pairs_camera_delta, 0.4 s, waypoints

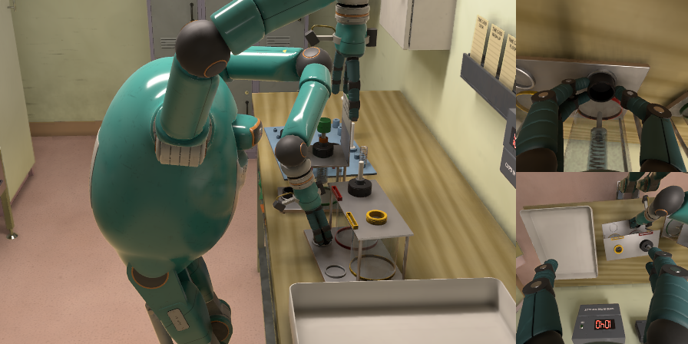R 168 -137 1256, 0 90 43, -4 -43 90, 126, tips 0 -75 146, 12 74 147, -12 74 147. L 153 147 1613, 33 83 45, -15 -42 89, 33, tips 0 25 145, 12 -25 146, -12 -23 146. Base. Camera 868, 0 -90 -43

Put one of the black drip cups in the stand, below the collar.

R: position x=+0 y=+0 z=+0 | L: position x=+0 y=+0 z=+0 grip=+4 thumb thumb_x=+0 thumb_y=+2 thumb_z=+0 index index_x=+0 index_y=-3 index_z=+0 middle middle_x=+0 middle_y=-2 middle_z=+0 | base forward=+0 left=+0 turn_left=+0.0
